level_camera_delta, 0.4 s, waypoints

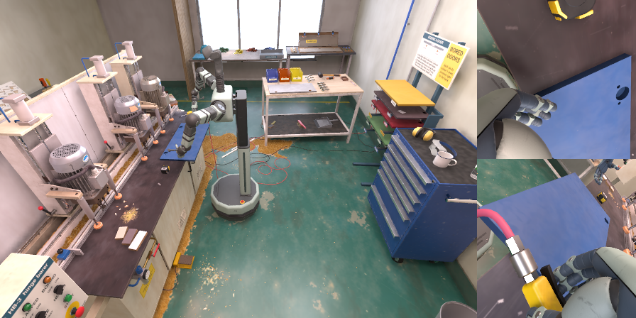R -481 1113 2234, 3 100 0, -12 0 -99, 26, tips 17 20 104, 18 61 105, 4 57 105, -9 55 101. L -530 1083 1539, -43 5 90, -2 -100 4, 81, tips 12 10 103, 18 -89 104, 3 -90 105, -10 -90 102. Base. Camera 2047, -3 61 79, 100 4 0

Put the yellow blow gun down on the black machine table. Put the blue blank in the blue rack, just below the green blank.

R476544567499498503485t494539481i499476492m500489496r500495499 L500500500t500500500i500500500m500500500r500500500 B500500500
